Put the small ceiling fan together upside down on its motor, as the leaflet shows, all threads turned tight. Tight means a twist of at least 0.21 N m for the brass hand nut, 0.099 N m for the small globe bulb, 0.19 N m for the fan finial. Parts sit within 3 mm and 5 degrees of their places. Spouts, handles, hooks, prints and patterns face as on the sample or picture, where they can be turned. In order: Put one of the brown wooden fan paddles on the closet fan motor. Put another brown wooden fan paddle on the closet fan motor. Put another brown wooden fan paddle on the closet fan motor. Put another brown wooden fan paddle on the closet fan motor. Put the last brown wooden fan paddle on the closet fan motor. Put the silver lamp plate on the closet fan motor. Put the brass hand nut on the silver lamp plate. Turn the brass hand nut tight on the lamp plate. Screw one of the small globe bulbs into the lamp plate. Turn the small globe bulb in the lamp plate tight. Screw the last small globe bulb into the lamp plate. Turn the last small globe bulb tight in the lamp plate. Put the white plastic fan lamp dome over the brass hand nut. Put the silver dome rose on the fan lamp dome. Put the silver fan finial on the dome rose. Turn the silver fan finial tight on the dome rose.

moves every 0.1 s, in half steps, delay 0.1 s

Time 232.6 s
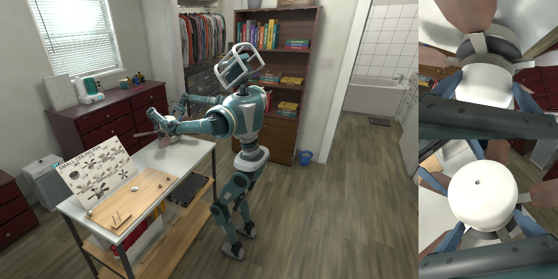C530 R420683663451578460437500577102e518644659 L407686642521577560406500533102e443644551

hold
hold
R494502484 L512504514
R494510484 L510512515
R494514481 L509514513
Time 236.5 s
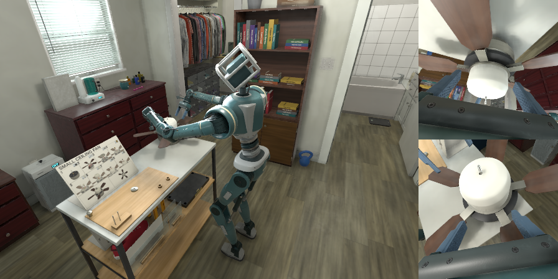C530 R433678670454579460439505579090e527647666 L405680627521579557408497538109e438648538

R592504515498524476500 L524484395483516516500e485504405
R594504515496526476500 L526484393483516516500e489496403
R592502515498528478500 L526484391483516514500
R592502515498528478500 L524484391483516514500
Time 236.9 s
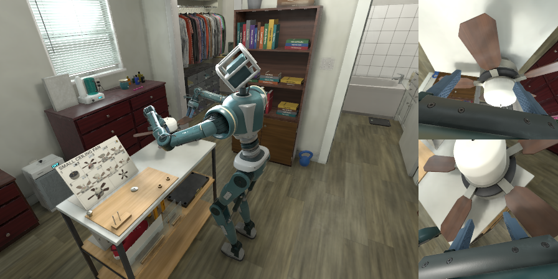C530 R453679673461586467457515589062e543652674 L410676604516588545413491549109e435649518

R594502515498528476500 L524484393483516514500
R594502515500528478500 L524482393483518512500
R594504515500528480500 L522482393481518512500
R594502515500528480500 L524482391481518512500
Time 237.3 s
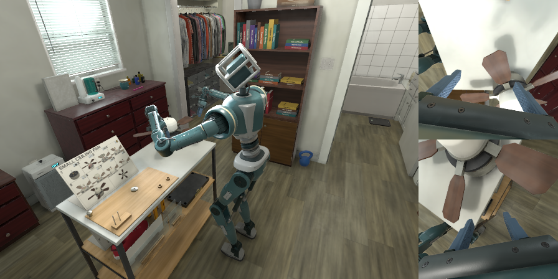C530 R474680677469592475481520596062e560653679 L415672580511594532421489560109e435646499

R594502517502528480500 L524482391481518510500
R594502515504530480500 L524480391481518510500
R592502515504530480500 L524482391481518510500
R594502515504530482500 L522482391481518508500
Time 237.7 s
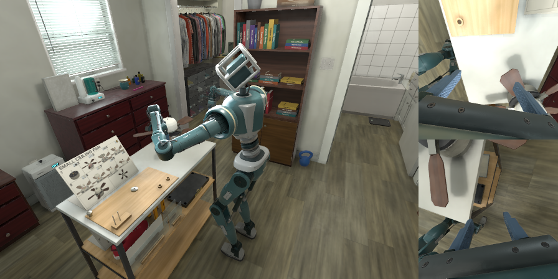C530 R495680680479596483506519598062e576650682 L420668557506598518431491571109e440641482

R594502515504530484500 L522480393481518508500
R594502517504530484500 L523480399483518508500
R594502517506530483500 L519484420484514505500
R594502515508532483500 L513490443488510503500
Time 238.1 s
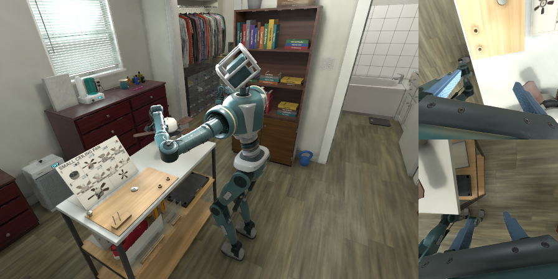C530 R516681684488599490531513594062e594642681 L425664534501600504441497581109e448632466

R590502516509530485500 L505494471494506501500
R586500516507528487500 L501498492
R569500512507524489500
R549500507505516491500
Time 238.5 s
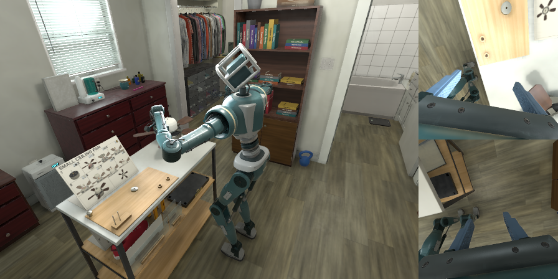C530 R536681687497600498553503585062e610628677 L426663528500600500444500583109e452628461

R526500504502508496500
hold
hold
hold
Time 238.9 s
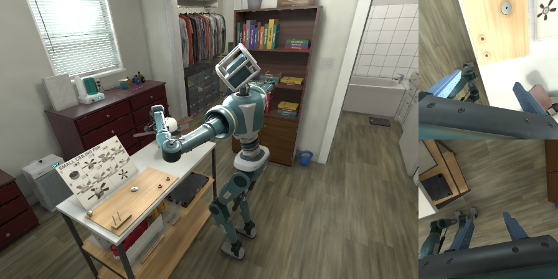C530 R540681688500600500557500582062e614621675 L426663528500600500444500583109e452628461

B500501503
B500505511
B501510524
B501516537
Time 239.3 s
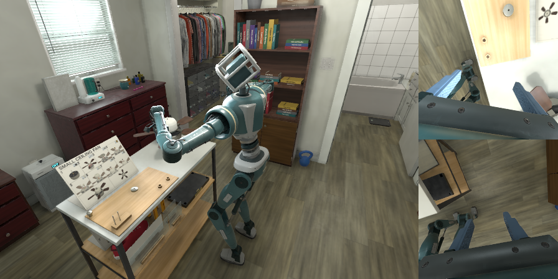C530 R536682686500600500555500583062e612621675 L426662525500600500442500582109e453628459

B501521548
B501526557
B501529564
B501531569
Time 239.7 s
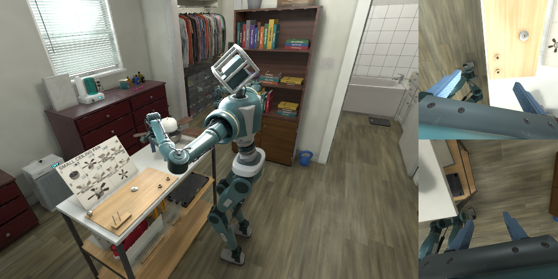C530 R510681674500600500542500591062e589621675 L426663497500600500430500572109e462628439

B500532574
R500500500 B500533576
B500532574
B501531570
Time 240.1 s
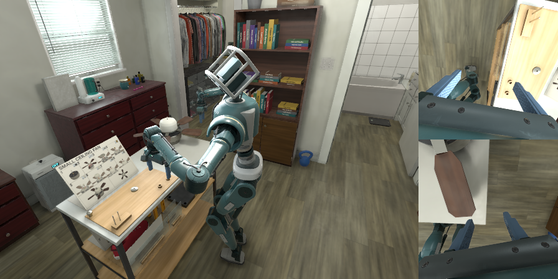C530 R476681650500600500520500598062e553621669 L435663458500600500416500554109e483628410

B501528564
B501525557
B501521549
B501517539
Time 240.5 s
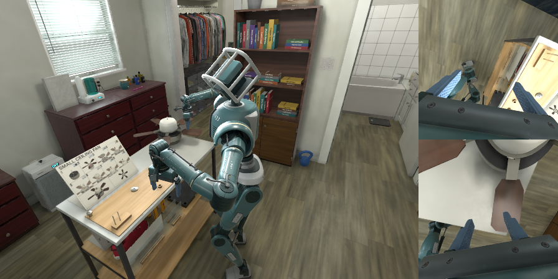C530 R452681624500600500501500600062e523621657 L448663428500600500407500537109e506628389

B500512526
B500506514
B501502507
B505502511
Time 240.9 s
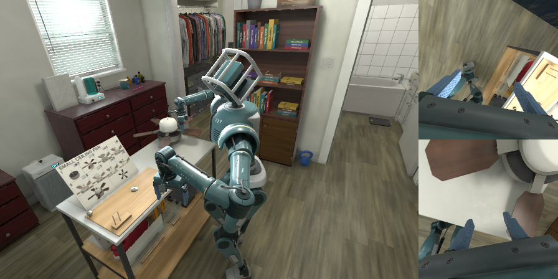C530 R445681613500600500494500600062e511621649 L455663417500600500405500530109e518628381

B509505523
B514508536
B518511548
B521514557
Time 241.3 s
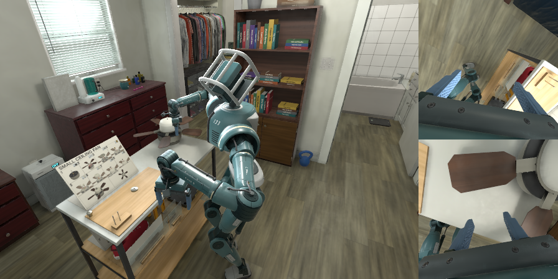C530 R433681602500600500485500599062e499621645 L459663408500600500402500522109e523628378

B523516564
B525516569
B527517574
B527518574
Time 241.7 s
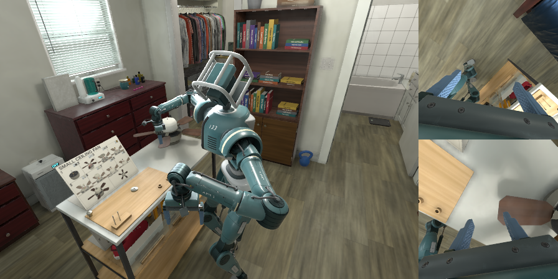C530 R408681572500600500466500594062e465621628 L473663387500600500400500502109e540628370

B527518574
B525517570
B524515565
B521513557
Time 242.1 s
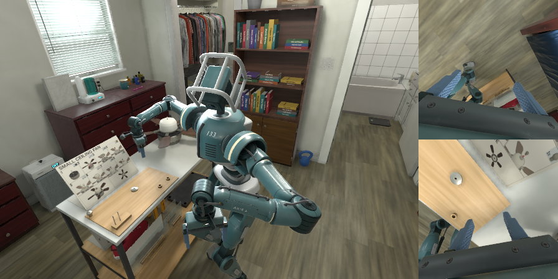C530 R388681533500600500446500584062e431621600 L492663367500600500402500479109e562628366

B518511549
B514509539
B509506526
B505503513
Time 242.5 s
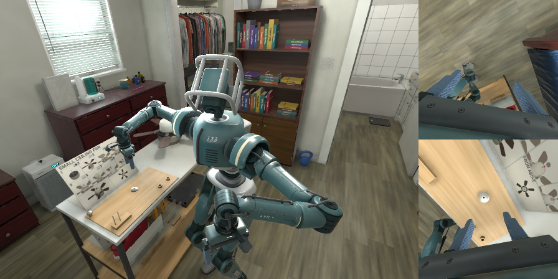C530 R380681506500600500434500576062e411621577 L506663357500600500406500466109e577628366

hold
hold
hold
hold
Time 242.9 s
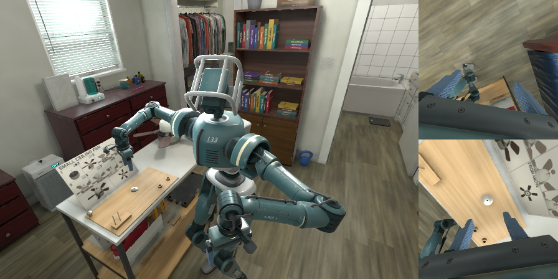C530 R379681504500600500434500575062e409621573 L508663356500600500406500465109e580628366

hold
E498500
E487500
E464500
E435500
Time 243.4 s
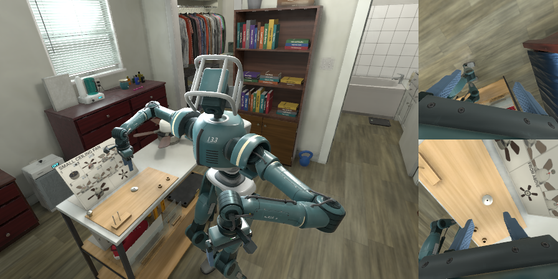C530 R379681504500600500434500575062e409621573 L508663356500600500406500465109e580628366

E406500
E380500
E359500
E345500
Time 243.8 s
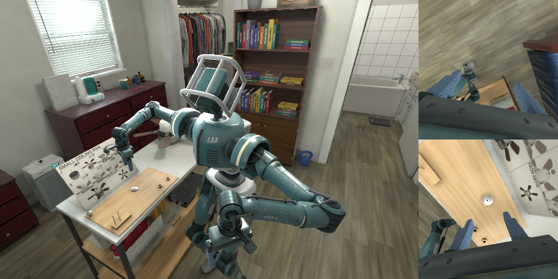C530 R379681504500600500434500575062e409621573 L508663356500600500406500465109e580628366

E338500
E340500
E349500
E366500
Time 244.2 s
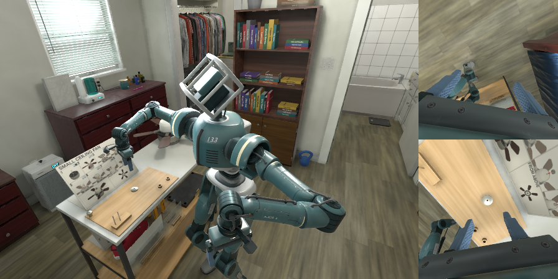C530 R379681504500600500434500575062e409621573 L508663356500600500406500465109e580628366

E389500
E417500
E449500
hold
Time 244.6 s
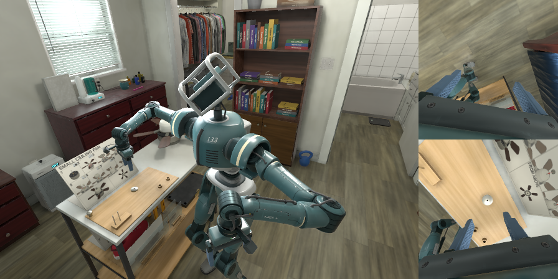C530 R379681504500600500434500575062e409621573 L508663356500600500406500465109e580628366

hold
hold
hold
hold
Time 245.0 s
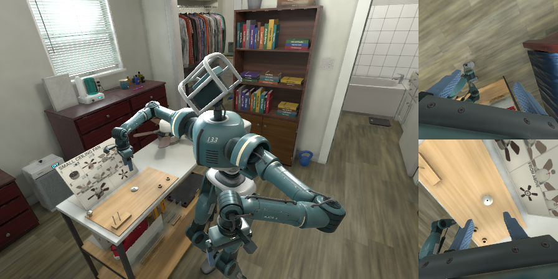C530 R379681504500600500434500575062e409621573 L508663356500600500406500465109e580628366

hold
R500518500500506500500
R499538498500516500500
R498560496500524500500
R498576496500530500500
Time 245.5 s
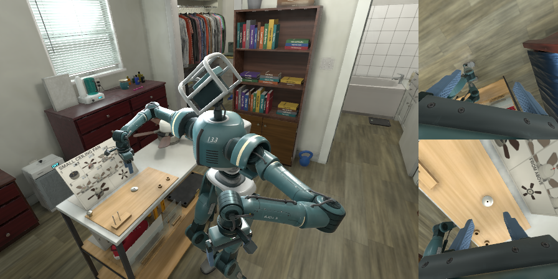C530 R379687504500600500440500580062e409622573 L508663356500600500406500465109e580628366

R500584496500532500500
R498580496501532502500
R499566498501526502500
R501546497498518501500
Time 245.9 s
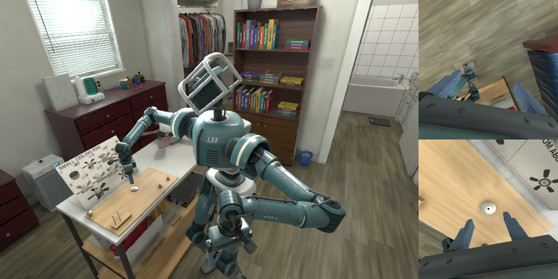C530 R379705503500600500461500592062e407630570 L508663356500600500406500465109e580628366

R499524498498510501500
hold
hold
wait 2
R503524501
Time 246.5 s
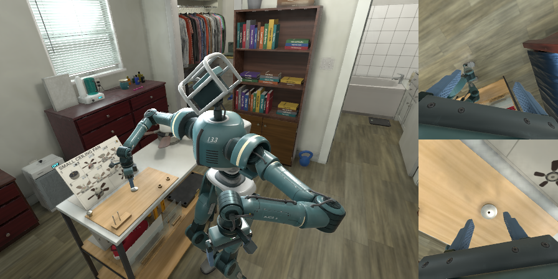C530 R379709503500600500467500594062e406632569 L508663356500600500406500465109e580628366

R504548503
R502558504
R501554502
R500532500
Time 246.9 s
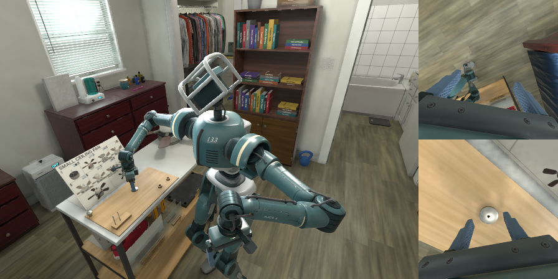C530 R379718503500600500467500594062e406636568 L508663356500600500406500465109e580628366

R500510500
hold
hold
R500500500500500500474
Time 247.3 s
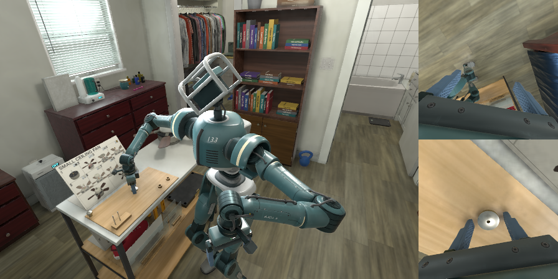C530 R379722503500600500467500594062e406638568 L508663356500600500406500465109e580628366

hold
hold
hold
hold
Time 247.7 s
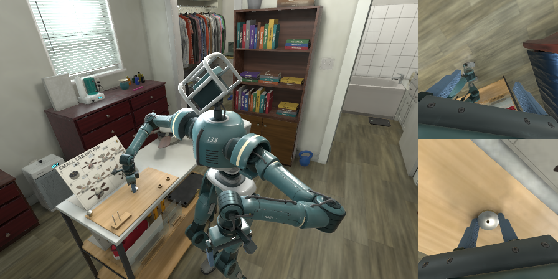C530 R379722503500600500467500594039e406638568 L508663356500600500406500465109e580628366

hold
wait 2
R500476500
R501452506500502500500
R506444537500516500500
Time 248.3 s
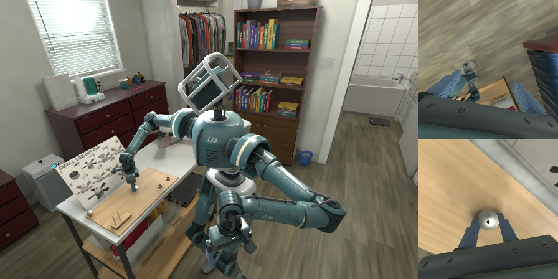C530 R379718503500600500467500594039e406637568 L508663356500600500406500465109e580628366

R514448567500528500500
R517456583500534500500
R519464588502538499500
R518468589500538500500
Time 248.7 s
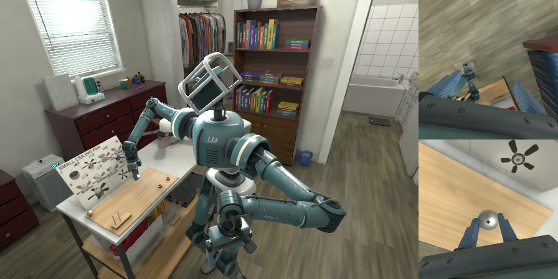C530 R382708518500600500488500599039e411617575 L508663356500600500406500465109e580628366

R518468591500536500500e550406512
R518468591500538500500
R518468591499538498500
R519468588499536498500
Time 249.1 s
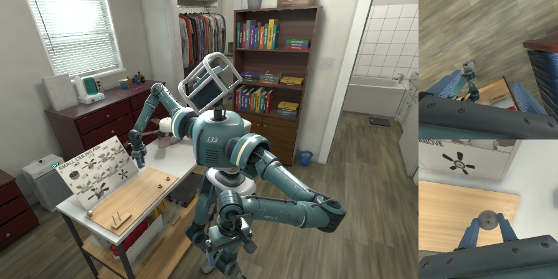C530 R386701538500600500518500598039e422595577 L508663356500600500406500465109e580628366

R518468589502538499500
R518470589502538499500
R520470590500536500500
R520468590500536500500
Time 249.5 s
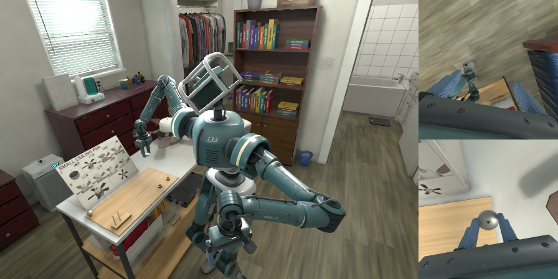C530 R390694558500600500545500589039e434583578 L508663356500600500406500465109e580628366

R520468590502538499500e555484509
R518468591502538499500
R518470589500538500500
R519470588500538500500
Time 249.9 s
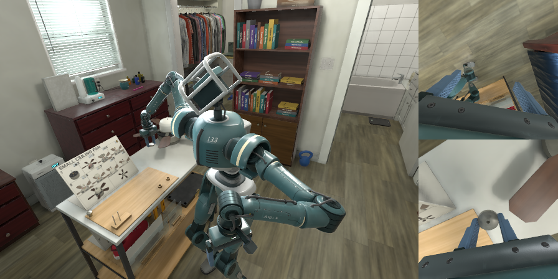C530 R394687578500600500569500572039e446579580 L508663356500600500406500465109e580628366

R520468590502538499500
R520468590502538499500
R519468588500538500500
R517468587500536500500e522510509
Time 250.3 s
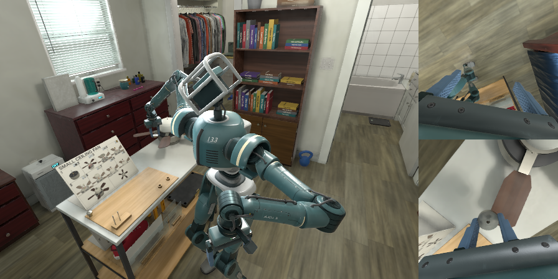C530 R398680598500600500587500549039e454578581 L508663356500600500406500465109e580628366

R518468589502538499500
R520470590502538499500
R520470590500538500500
R519470586500538500500
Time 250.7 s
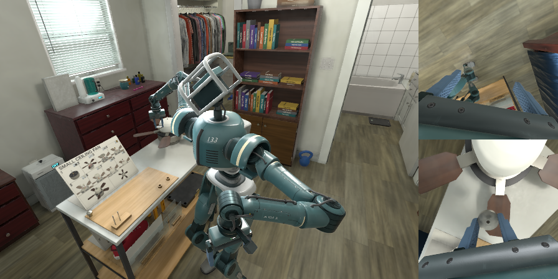C530 R402673617500600500598500522039e457580583 L508663356500600500406500465109e580628366

R518468589502538499500
R519470586502536499500
R517470583502534499500
R514476567501528502500
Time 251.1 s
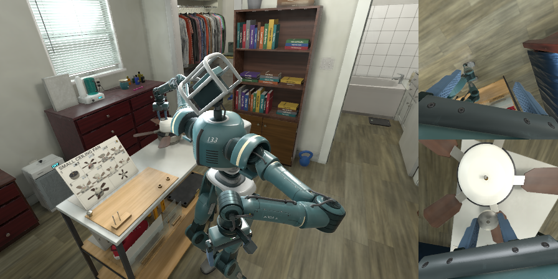C530 R406666637500600500600500493039e455585585 L508663356500600500406500465109e580628366

R510484549501522502500
R506492526502512499500
hold
hold
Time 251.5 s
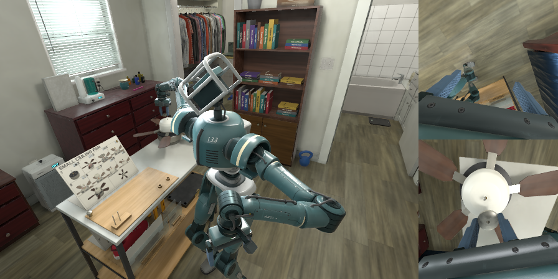C530 R408663646500600500598500480039e452590587 L508663356500600500406500465109e580628366

R505508520
R507516539
R507526539
R506528532
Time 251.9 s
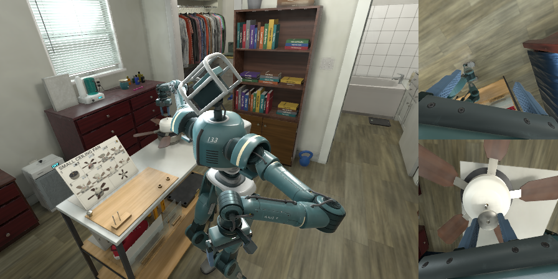C530 R409666651500600500598500480039e450594589 L508663356500600500406500465109e580628366

R504518518
hold
hold
hold
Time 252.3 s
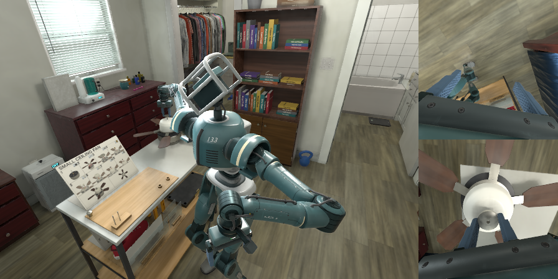C530 R410669654500600500598500480039e448601591 L508663356500600500406500465109e580628366

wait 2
R501502502
R501504502
R500508500
R500510500
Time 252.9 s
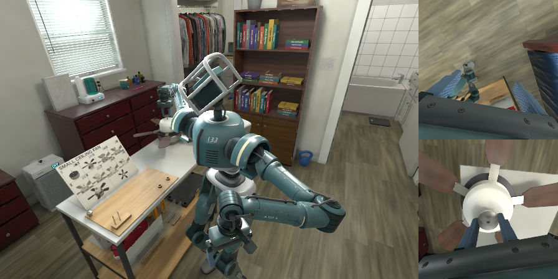C530 R410670654500600500598500480039e448601591 L508663356500600500406500465109e580628366

R500512500
R499512498
R499512498
R500510500
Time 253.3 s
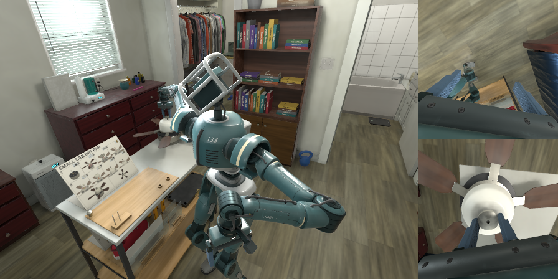C530 R410672654500600500598500480039e448602591 L508663356500600500406500465109e580628366

R500510500
R500510500
R500512500
R500510500
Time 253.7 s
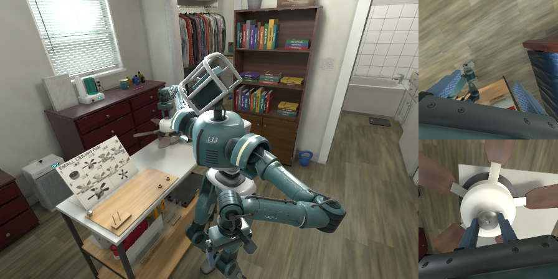C530 R410674654500600500598500480039e448603591 L508663356500600500406500465109e580628366

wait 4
R503502501
hold
hold
R500502500500500500521
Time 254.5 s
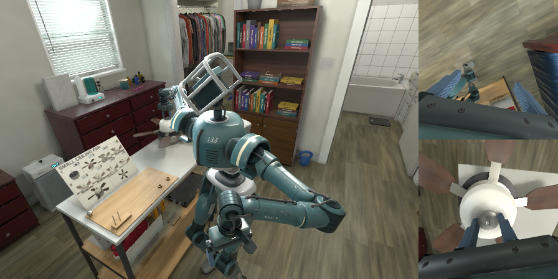C530 R410676654500600500598500480039e448604591 L508663356500600500406500465109e580628366

hold
hold
hold
R500500500
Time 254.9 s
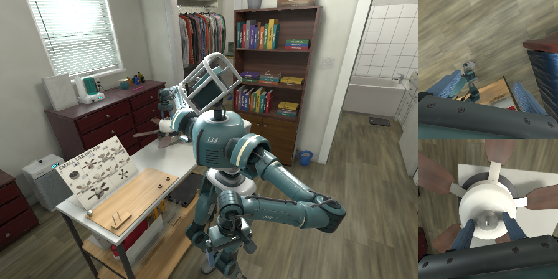C530 R410676655500600500598500480060e448604592 L508663356500600500406500465109e580628366

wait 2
Re506506504
Re512512507
Re515516508
Re515518508
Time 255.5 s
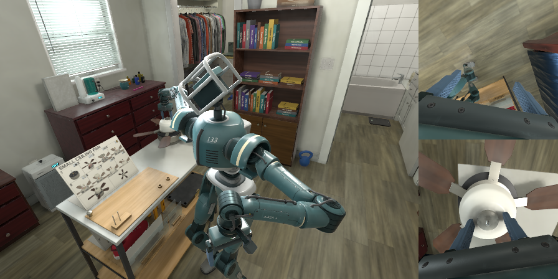C530 R410676654500600500598500480060e449605592 L508663356500600500406500465109e580628366

R503498501500500500486e514516507
R502482499e508500503
R498460496e504482498
R490448474500494500500
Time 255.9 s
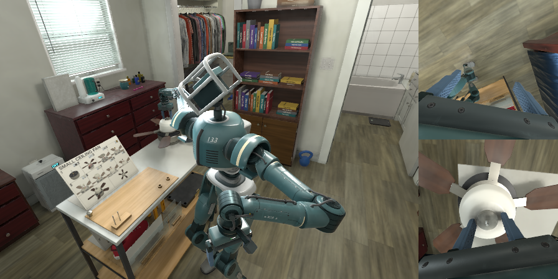C530 R410674655500600500598500481048e452607593 L508663356500600500406500465109e580628366

R480452448500486500500
R470478423500480500500
R464506409500478500500
R461520403498476501500
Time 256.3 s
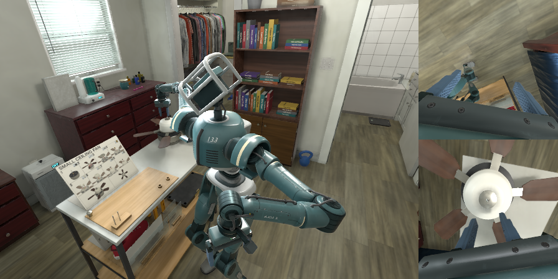C530 R406665644500600501599500490046e457596591 L508663356500600500406500465109e580628366

R461522403498474501500e514478491
R462522401498474501500e506484493
R461522399500474500500e497486493
R459524400500474500500
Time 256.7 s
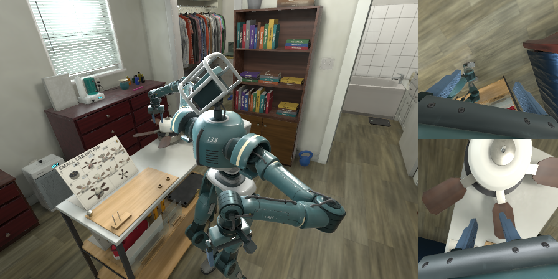C530 R398670622500600500600500509046e460590588 L508663356500600500406500465109e580628366

R460522402498476501500
R462522401497476499500
R462522401499474498500
R462522401500474500500e463504497
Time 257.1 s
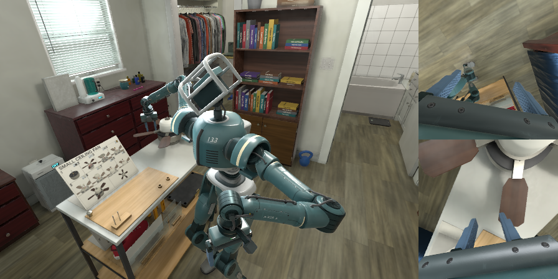C530 R390674600500600500596500528046e456587586 L508663356500600500406500465109e579628366

R462524401498476501500
R460522402498476501500
R460522402500474500500
R462522401500474500500
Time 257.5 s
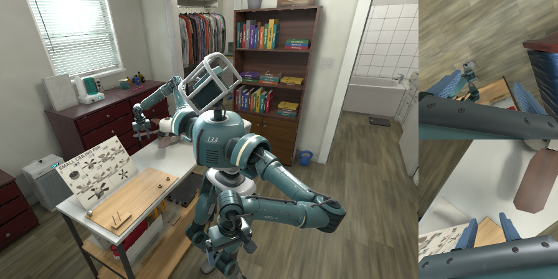C530 R381679578500600500589500546046e446588585 L508663356500600500406500465109e580628366

R462522401498476501500e444530493
R462522401498476501500e442540494
R462522401498474501500
R462522401500474500500
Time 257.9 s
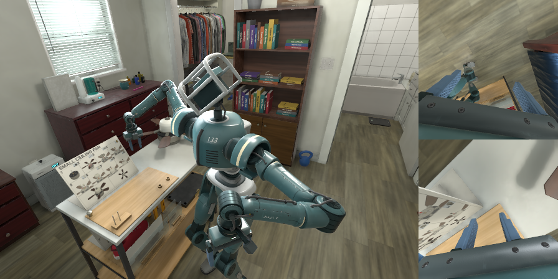C530 R373684556500600500578500562046e433594583 L508663356500600500406500465109e580628366

R462522401500476500500
R462522401500476500500
R462522401500476500500
R462522401498476501500
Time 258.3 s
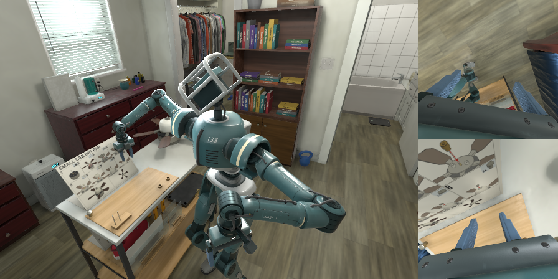C530 R365689534501600500565499576046e418607579 L508663356500600500406500465109e580628366

R463522403498476501500
R463522403501476502500
R462524401501474502500e450596426
R464524400500474500500e451572415
